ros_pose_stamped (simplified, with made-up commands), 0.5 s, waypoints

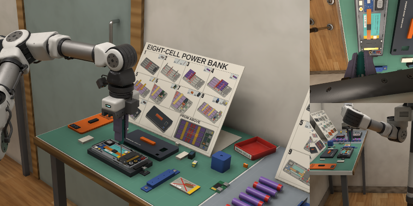R 593 -37 961, 0 0 -100, 90 43 0, 14. Base. Camera 132 -912 1466, 51 77 -38, 84 -53 3
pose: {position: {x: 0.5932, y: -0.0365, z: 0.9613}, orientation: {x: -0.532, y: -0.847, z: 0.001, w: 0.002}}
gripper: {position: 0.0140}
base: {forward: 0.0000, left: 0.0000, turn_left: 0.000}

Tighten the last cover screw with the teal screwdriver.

pose: {position: {x: 0.5947, y: -0.0464, z: 0.9610}, orientation: {x: 0.048, y: -0.999, z: 0.000, w: 0.001}}
gripper: {position: 0.0000}
base: {forward: 0.0001, left: 0.0000, turn_left: 0.000}
